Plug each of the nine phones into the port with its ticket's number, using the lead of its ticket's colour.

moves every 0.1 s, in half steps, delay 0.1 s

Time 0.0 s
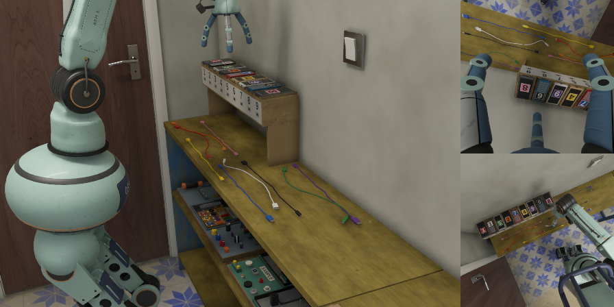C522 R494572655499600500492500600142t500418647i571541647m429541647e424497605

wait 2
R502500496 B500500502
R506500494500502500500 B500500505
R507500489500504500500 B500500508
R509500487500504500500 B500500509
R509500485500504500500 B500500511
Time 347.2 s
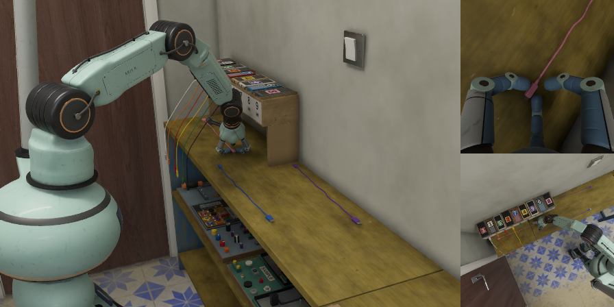C522 R493675690499585553585473545024t500480633i517510633m482510633e457559607

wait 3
Rt500505500i496497500m505498500
hold
Rt500505500i496497500m505497500
Rt500504500i495497500m505497500
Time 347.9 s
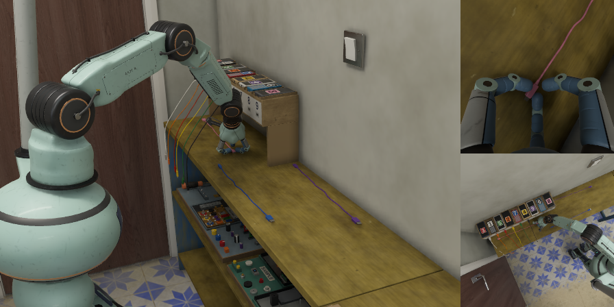C522 R493675690499585553585474545015t500485633i514508633m487508633e457560607

Rt500504500i495498500m505497500
Rt500499500i495498500m500500499
Ri495497500
R500502500i495497500m499499499
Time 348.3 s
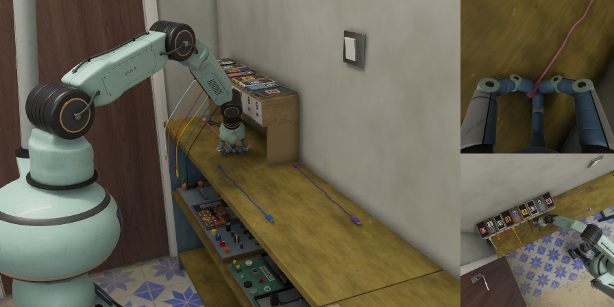C522 R493675690499585553585473545009t500485633i508505633m488508633e457560607

Rt500501500i498498500m500499500
Rt500503499i498499497m504497498
Rt500504498i497498496m506496496
hold
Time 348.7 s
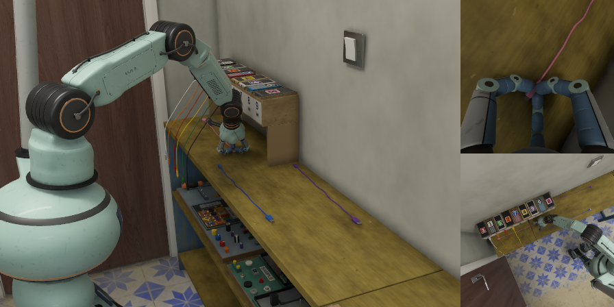C522 R493675690499585553585473545006t500486633i504502631m489508633e457560607

Rt500503499i499500500m503496498
Ri501501501m502496499
R500502500
hold
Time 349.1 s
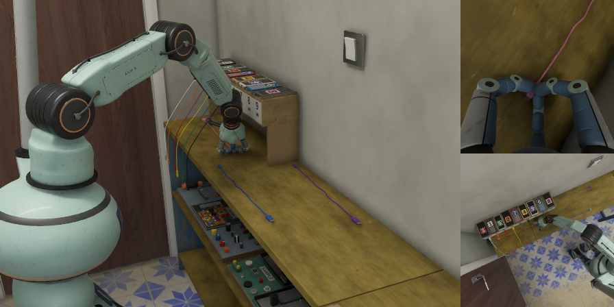C522 R493675690499585553585473545005t500487633i504502631m490508633e457560607

hold
hold
Rm502495497
Rt500503498i499499499m503495497
hold
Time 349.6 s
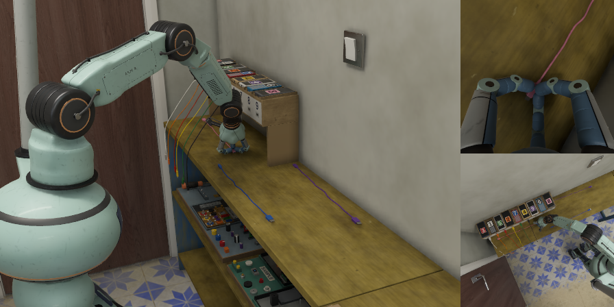C522 R493675690499585553585473545005t500487633i504503631m490508633e457559607

Rt500504498i498499499m503494497
hold
hold
R502500498
R504496494
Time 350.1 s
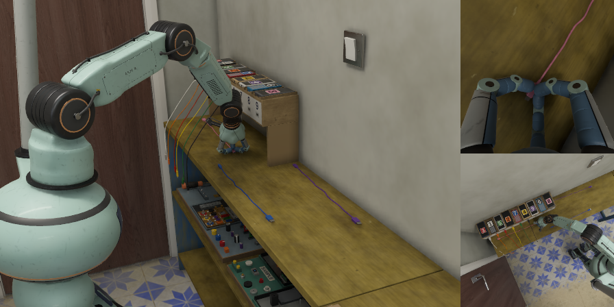C522 R493675690499585553585473545004t500487633i503502630m490508633e457559607

R509492477t500503498
R515488459500498500500i501501501m501495498
R522490438500496500500
R527494422t500503498
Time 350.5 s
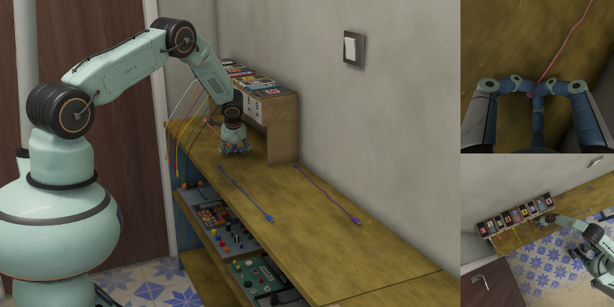C522 R496673683498585553585473546004t500486633i503502630m490508633e460555603

R530496416500496502500
R532496416500496500500
R532498414500496500500
R532496414500496500500
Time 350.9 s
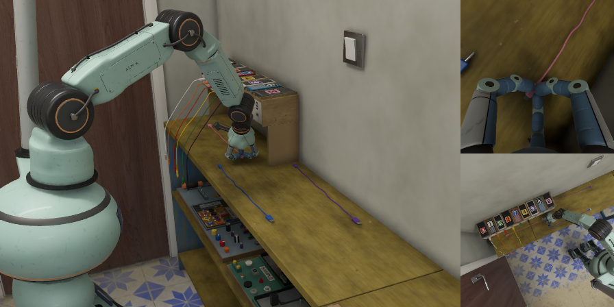C522 R502672665497585553584473548005t500486633i504502631m489508633e466549594

R532498414498496500500
R534498414498496500500
R538498413498494500500
R544498413500494500500
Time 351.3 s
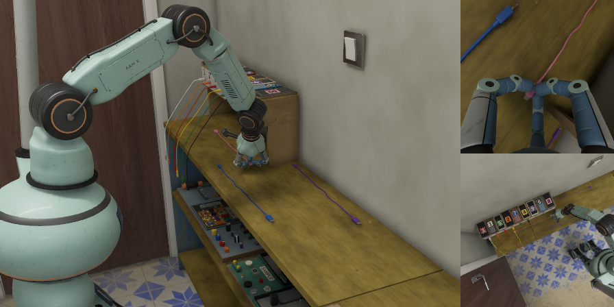C522 R509672646495585553582473550005t500486633i504502631m489508633e471547583

R546500413500494500500
R548502413
R548502415498496500500
R548500413498494500500
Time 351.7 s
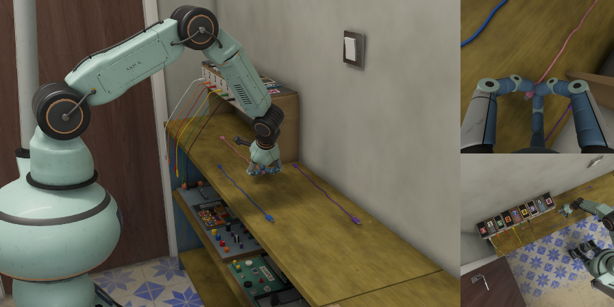C522 R519672628493585553580473553005t500486633i504502631m489508633e477548572

R548500411498494500500
R550500410500494500500
R548500413500494500500
R548500413500494500500
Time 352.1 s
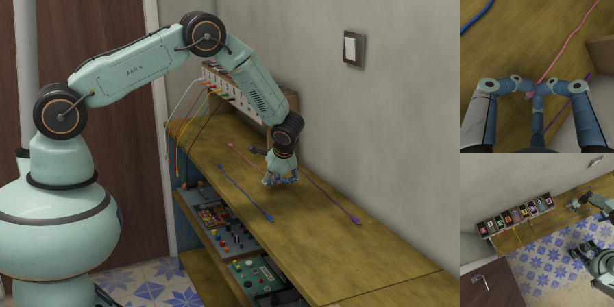C522 R530671608491585553577473557005t500486633i504502631m489508633e483551561

R548500415498496500500
R548500415498496500500
R546502413500494500500
R548500413500494500500
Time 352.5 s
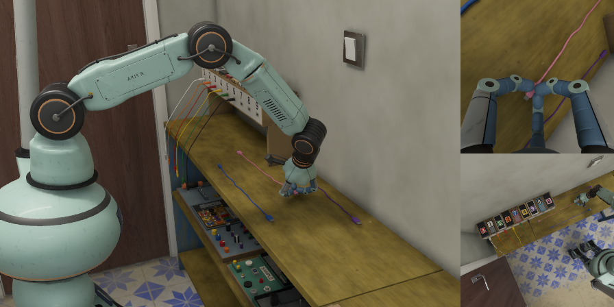C522 R540671589489585552575473560005t500486633i504502631m489508633e487557550

R548500413500496500500
R550500412
R549502417500502500500
R547502421498508500500
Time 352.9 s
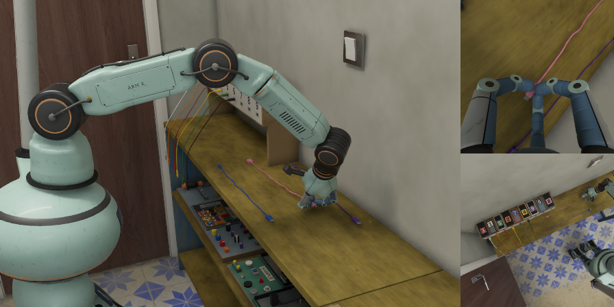C522 R551671570487585552574473562005t500486633i504502631m489508633e490567539

R545502427498518500500
R543502429500526500500
R538502431500530498500
R530504434500530498500
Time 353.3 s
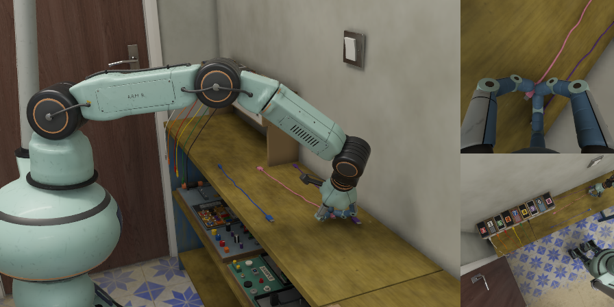C522 R560672554494585553582474551005t500486633i504502631m489508633e490573530

R516504441500530500500
R502506444500530500500
R494504444500530498500
R491506451500528498500
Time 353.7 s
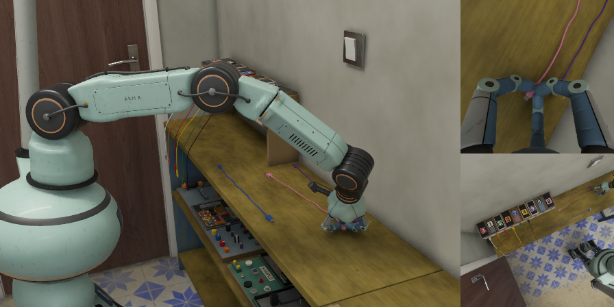C522 R563673541506585553591474532005t500486633i504502631m489508633e489569523

R491508458500524500500
R494508470500516500500
R497506482498510500500
R497506492
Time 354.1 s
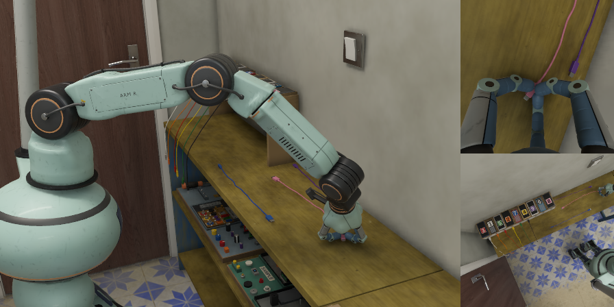C522 R562675533515585551595473517005t500486633i504502631m489508633e488566520

hold
R500502498
hold
hold
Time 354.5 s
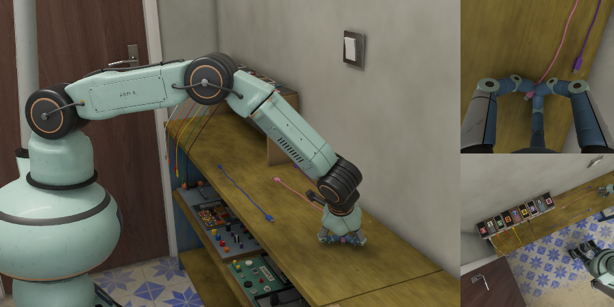C522 R562675532515585550595473516005t500486633i504502631m489508633e488566520

Rm501497499
R500500500502500500500t500501500m500499500
Rt500499500i501501500m499501500
Rt500496500i503502500m497502500
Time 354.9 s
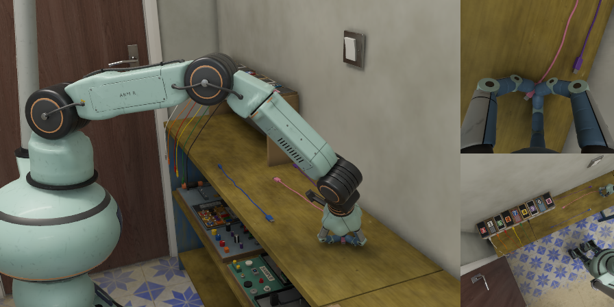C522 R562675532515585551595473516005t500487633i504502631m489508633e488566520

Rt500494500i505503500m495503500
Rt500490501i512507501m493503500
Rt500490501i511506502m495501500
Rt500491501
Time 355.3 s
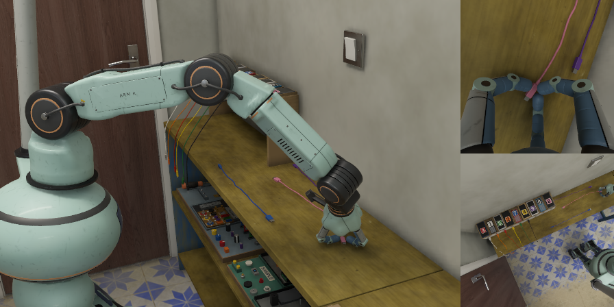C522 R562675532515585551595473516020t500480632i512507631m483511633e488566520

Rt500494500i504502501
hold
Rt500497501m500500499
hold
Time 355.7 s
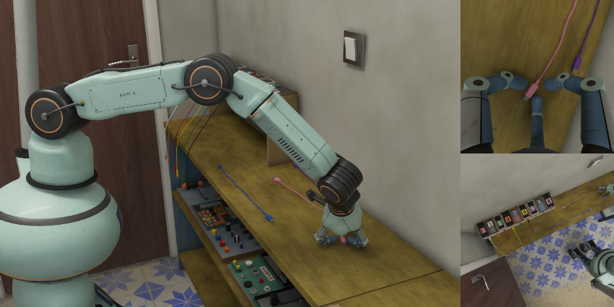C522 R562675532515585551595474516028t500475632i518510633m482511632e488566520

Rt500499502
hold
Rt500500502
R500500502
R500492502
R500476498t500500501
R497460492t500503500
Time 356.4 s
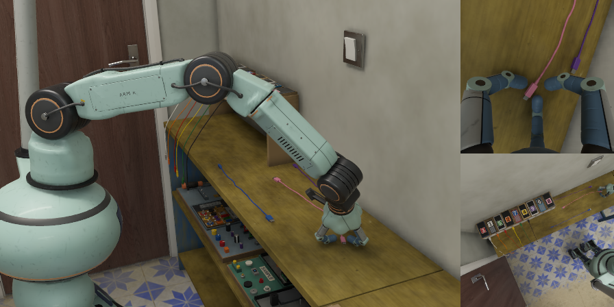C522 R562672532515585551595473516028t500475634i518510633m482511632e487564520

R495452486t500504499
R495448484
R495456486
R497472490
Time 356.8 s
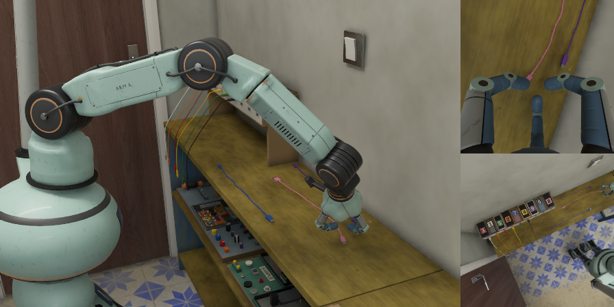C522 R561662529515585551595473516026t500479633i518510633m482511632e485556519

R500486494
hold
hold
hold
R498492502
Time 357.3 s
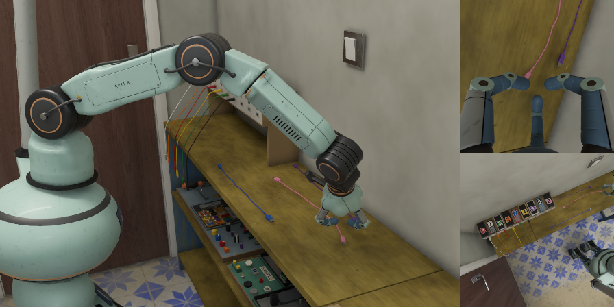C522 R561660529515585551595473516026t500479633i518510633m482511632e484555519

R498484502500502500500
R496478504500506500500
R492478507500512500500
R487480511500520500500
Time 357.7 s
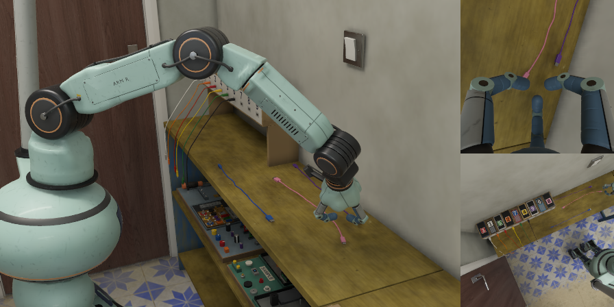C522 R560656529518585550596473511026t500479633i518510633m482511632e483550520

R481482515500526500500
R477490518500530500500
R475500520500534500500
R473506522500536500500
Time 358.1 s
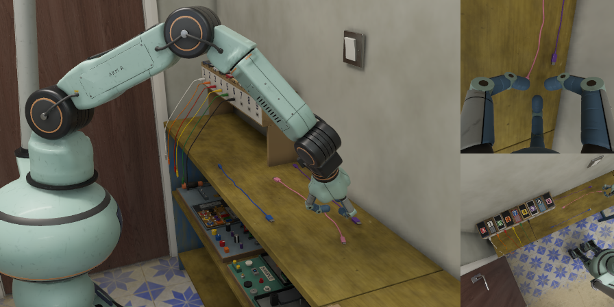C522 R556654533529585545596473490026t500479633i518510633m482511632e478539524

R473506522500538500500
R473506522500538500500
R473506522500536500500
R475506520500534500500
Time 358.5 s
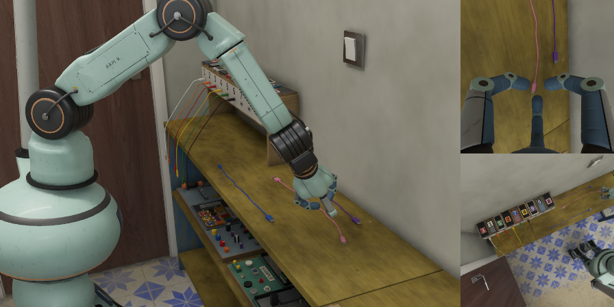C522 R550655537540585535589473464026t500479633i518510633m482511632e475532530

R477506520500534500500
R479506517500532500500
R479506517500530500500
R481504515500526500500
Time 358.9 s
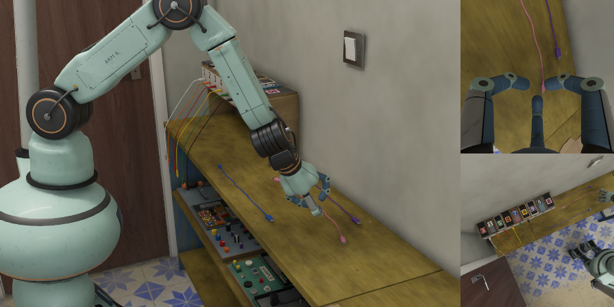C522 R546656541547585524578473443026t500479633i518510633m482511632e472528535

R483504515502524500500
R487504513502522500500
R487504513500522500500
R487504511500520500500
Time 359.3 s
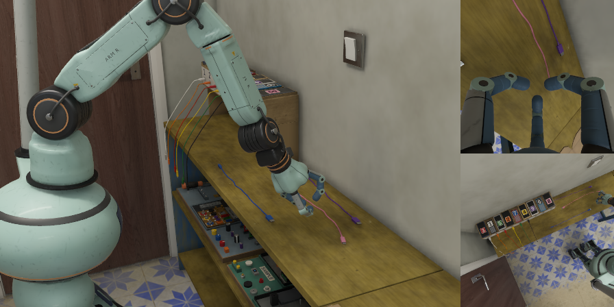C522 R542657543551585516567473431026t500479633i518510633m482511632e471526540

R487502511500520500500
R489502511500520500500
R489502511500518500500
R489502511500518500500
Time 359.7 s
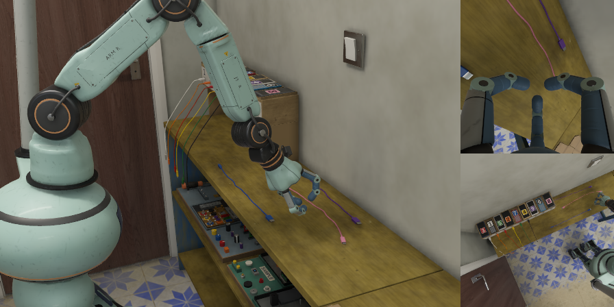C522 R540658546553585509557473422026t500479633i518510633m482511632e470525544

R489502511500518500500
R489504511500518500500
R489504511500520500500
R487504511500520500500
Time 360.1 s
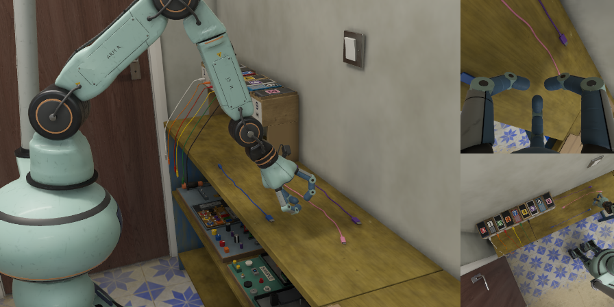C522 R537658548553585501545473415026t500479633i518510633m482511632e469525548

R487504511500520500500
R487504511500520500500
R487504513500520500500
R487502513500522500500
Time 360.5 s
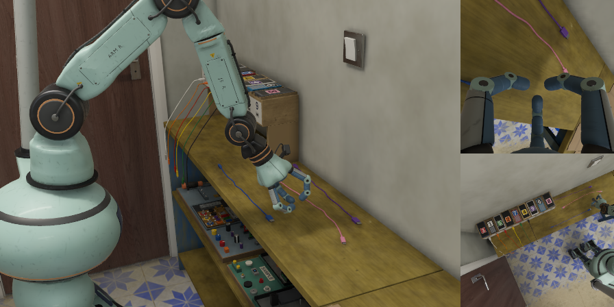C522 R534659550553585494532473409026t500479633i518510633m482511632e469525552

R485502513502524500500
R485504513502524500500
R485506513500526500500
R483506515500526500500
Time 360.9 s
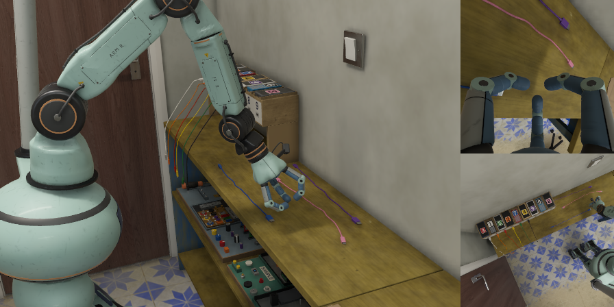C522 R531660553551585485515474405026t500479633i518510633m482511632e468525557

R481504517500528500500
R481504517500530500500
R481506517500530502500
R481506517500532502500
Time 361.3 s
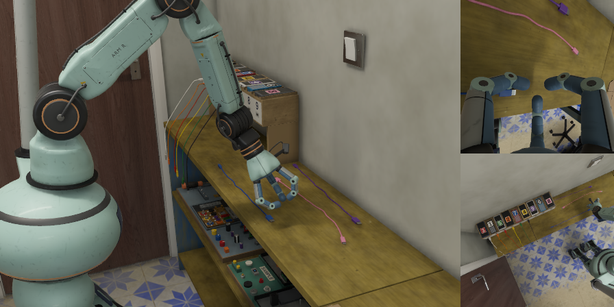C522 R527661556546585474495474404026t500479633i518510633m482511632e467526563

R479506519500534500500
R477506520500536500500
R477506520500536500500
R475506522500538500500
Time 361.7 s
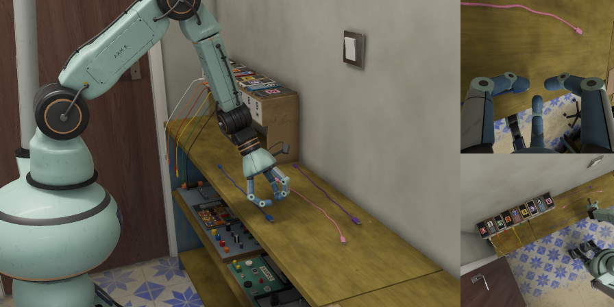C522 R522662560538585463470473408026t500479633i518510633m482511632e466528570

R475506522500538500500
R477506520500536500500
R479508517500534500500
R481506517500530502500
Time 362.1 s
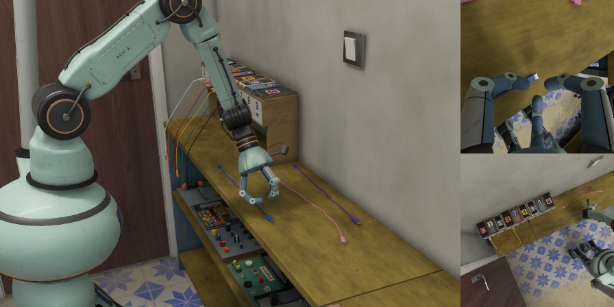C522 R516664564527584454446473420026t500479633i518510633m482511632e466531575

R487504515500524502500
R491504509500518500500
R494502504500510500500
R496500502
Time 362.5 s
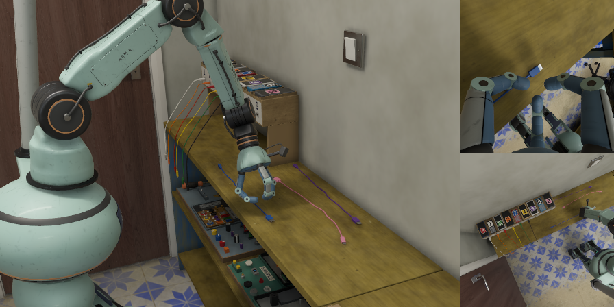C522 R514664566520585451436473428026t500479633i518510633m482511632e467533577

R498500502500502500500
R500500500
hold
hold
hold
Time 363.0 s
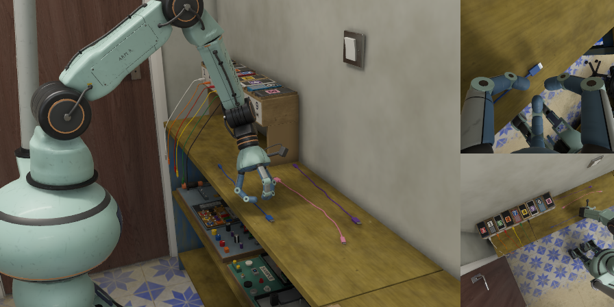C522 R514664566519585450435473429026t500479633i518510633m482511632e467533577

hold
R502500500
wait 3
R502504496
R504508494
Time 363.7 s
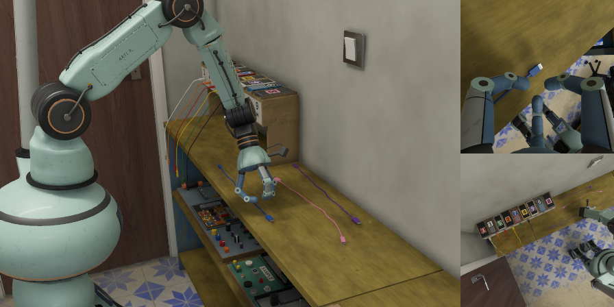C522 R514664566519585450435473429026t500479633i518510633m482511632e467534577

R507516489
R511522485
R513528481500502500500
R513528479
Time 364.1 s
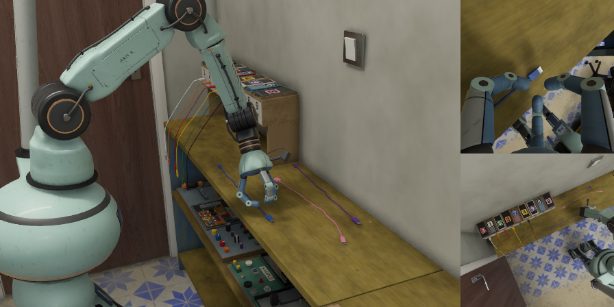C522 R516668563519585450435473429026t500479633i518510633m482511632e470537576

R511526483
R509522487
R503518492
R502512496
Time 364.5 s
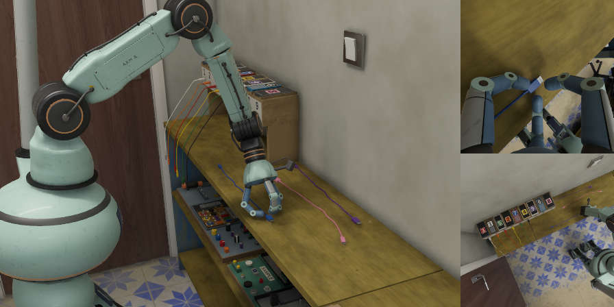C522 R518674560519585450435473429026t500479633i518510633m482511632e473541575

R502508500
hold
hold
R500504500500500500500
Rt500498501m499500501
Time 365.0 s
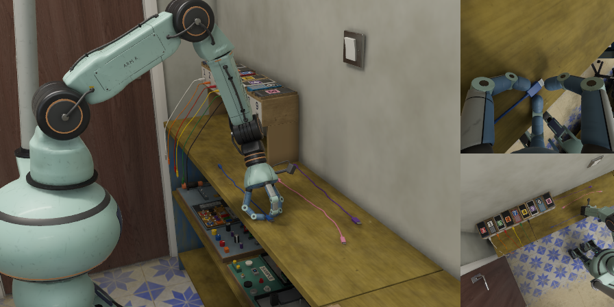C522 R518675560519585451434474429025t500480632i518510633m482511632e473542575

hold
Rm499499501
hold
Rt500504501i496497500m503497501
hold
Rt500505500i496498500m504497500
Rt500504500i495498500m504497500
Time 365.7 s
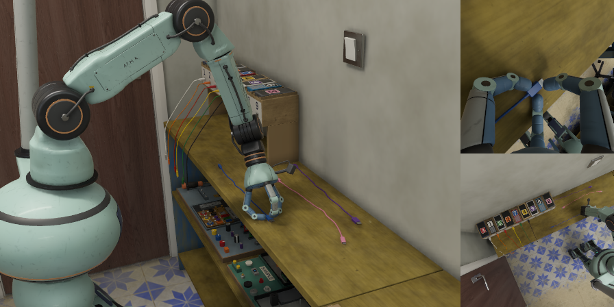C522 R518675560519585451434474429018t500483633i515508633m485509633e473542575

Rt500499500i495498500m500499500
Ri496497500
R500504500i496497500
Ri496497500
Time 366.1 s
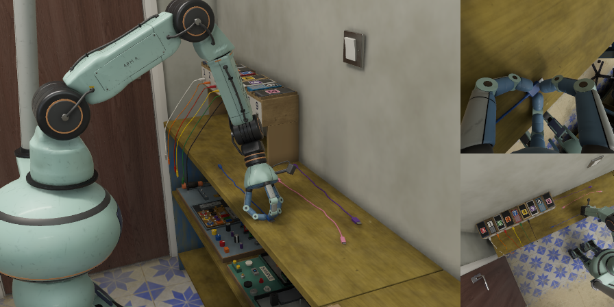C522 R518675560519585451434474429013t500484633i510505633m486509633e473542575

Ri495498500
Rt500501500i499500499m500499500
Rt500503499i497499497m503497498
Rt500504498i496498496m504496497
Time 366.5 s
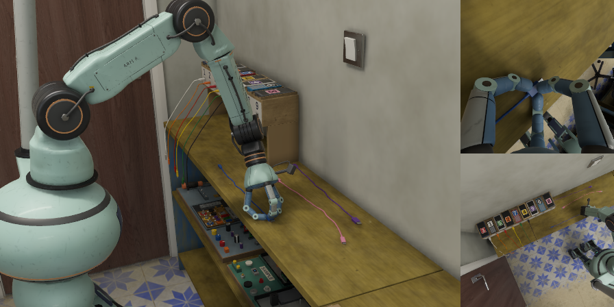C522 R518675560519585451434474429011t500484632i506504632m486509632e473542575

Rm504496497
hold
Ri499499500
hold
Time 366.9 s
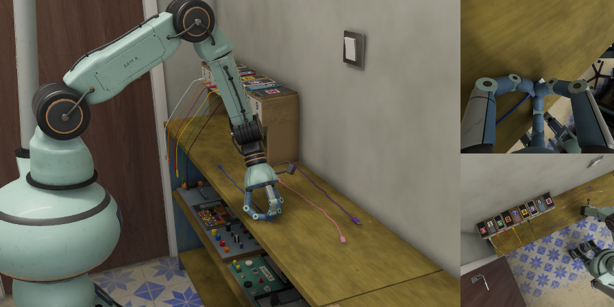C522 R518675560519585451434474429008t500485632i503502629m487510632e473542575

hold
R500498498
R500492498
R502482498500496500500i501501501m503495498
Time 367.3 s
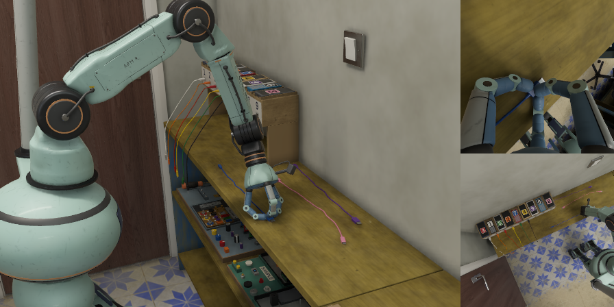C522 R518675560519585451434474429007t500485632i503501629m487510632e473541575

R504476494500492500500t500502499m502495498
R511478485500484500500
R518486477500474500500i501501501
R524492472500468500500
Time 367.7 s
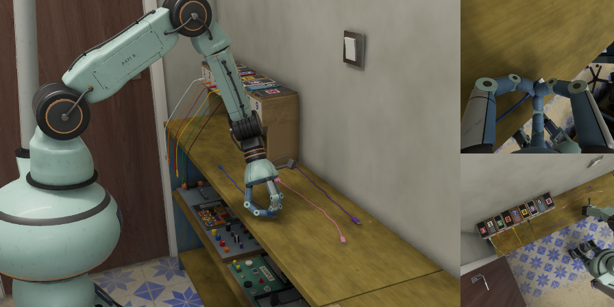C522 R520670558524585453441474423008t500484633i503502630m487509632e472537572

R524498470498466500500m502496499
R526500468498464500500
R526500468500464500500
R524498470500466500500
